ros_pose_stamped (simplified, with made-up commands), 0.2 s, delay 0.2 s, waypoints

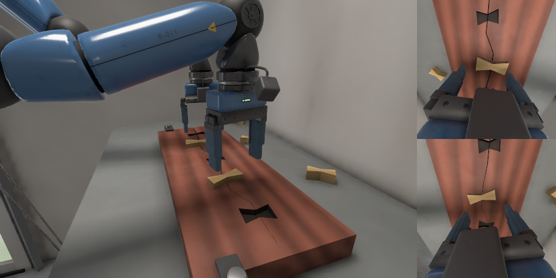R 557 -249 64, 0 0 -100, 100 5 0, 80. L 599 -14 56, 0 0 -100, -94 33 0, 92. Base. Camera 360 -546 228, 40 85 -34, 90 -44 -3
right_pose: {position: {x: 0.5572, y: -0.2491, z: 0.0635}, orientation: {x: 0.690, y: 0.724, z: 0.000, w: 0.002}}
right_gripper: {position: 0.0804}
left_pose: {position: {x: 0.5992, y: -0.0138, z: 0.0560}, orientation: {x: -0.580, y: 0.815, z: -0.001, w: 0.001}}
left_gripper: {position: 0.0919}
base: {forward: 0.0000, left: 0.0000, turn_left: 0.000}

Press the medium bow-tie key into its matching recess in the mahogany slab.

right_pose: {position: {x: 0.5597, y: -0.2492, z: 0.0611}, orientation: {x: 0.690, y: 0.724, z: -0.002, w: 0.001}}
left_pose: {position: {x: 0.6018, y: -0.0137, z: 0.0539}, orientation: {x: -0.582, y: 0.813, z: 0.000, w: -0.001}}
base: {forward: 0.0477, left: -0.0010, turn_left: 0.005}
